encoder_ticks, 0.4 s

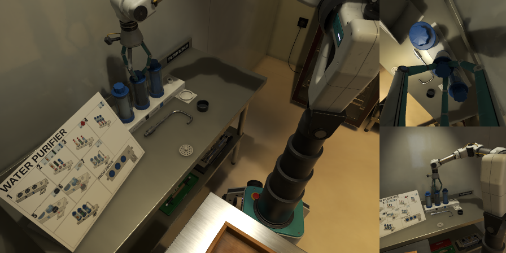R joints 101 24 -116 79 105 -71 135, 674 -139 205, 0 0 -100, 9 -100 0, 34, tips 0 -24 199, 24 7 198, -13 16 198. Torso joints 459. Base. Camera 270 683 884, 15 -65 -74, -97 -23 0
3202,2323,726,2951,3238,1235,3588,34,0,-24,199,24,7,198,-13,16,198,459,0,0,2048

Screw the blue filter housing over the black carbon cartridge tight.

3204,2324,726,2953,3236,1239,3601,18,1,0,191,-12,1,187,2,-19,186,459,0,0,2048
